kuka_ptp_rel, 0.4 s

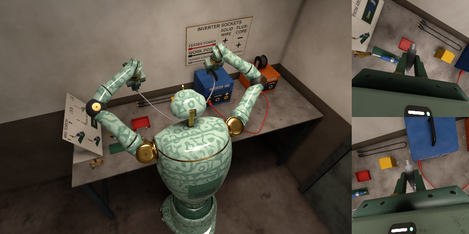R joints 136 54 -83 102 -128 131 2, 497 -282 1219, 40 0 -91, -1 -100 -1, 21. L joints 152 38 -108 98 -106 113 -150, 504 205 1213, 35 8 -93, 21 -98 0, 21. Torso joints 260. Base. Camera -507 245 2020, 65 -18 -74, -30 -95 -3

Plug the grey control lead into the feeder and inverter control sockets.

R: PTP_REL {A1 -0.05, A2 -0.08, A3 -0.02, A4 -0.10, A5 -0.01, A6 -0.05, A7 -0.01}
R: GRIP(0.0)
L: PTP_REL {A1 -0.07, A2 -0.02, A3 -0.03, A4 -0.09, A5 -0.01, A6 -0.04, A7 -0.06}
L: GRIP(0.0)
SET_base({forward -20.4, left -70.8, turn_left -0.01})
